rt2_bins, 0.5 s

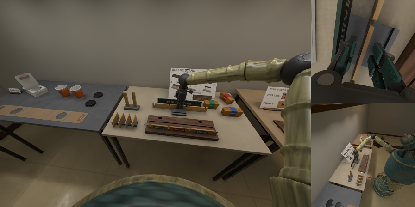R 797 -134 862, 0 0 -100, -100 3 0, 34. Base. Camera 135 7 1444, 75 7 -66, 9 -100 0

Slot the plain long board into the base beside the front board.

0 128 128 115 128 128 128 178 128 128 128
